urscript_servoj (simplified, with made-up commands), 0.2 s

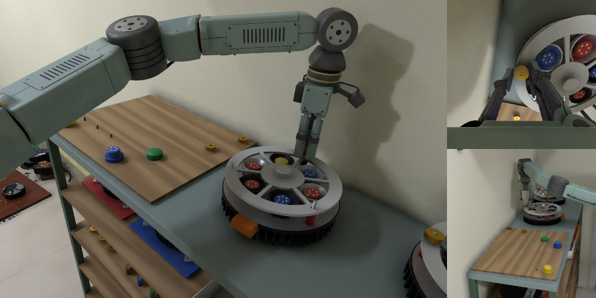R joints -12 107 89 66 75 98 19, 801 -237 102, 0 0 -100, -96 -27 0, 30. Torso joints 617. Base. Camera 208 -468 433, 68 53 -50, 64 -76 7
servoj([-0.2047, 1.8662, 1.5572, 1.1462, 1.3037, 1.7040, 0.3339])
rq_move(190)
set_torso([0.617])
set_base([0.000, 0.000, 0.0000])

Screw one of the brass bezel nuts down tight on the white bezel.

servoj([-0.2059, 1.8842, 1.5851, 1.1478, 1.2758, 1.6853, -0.0938])
rq_move(191)
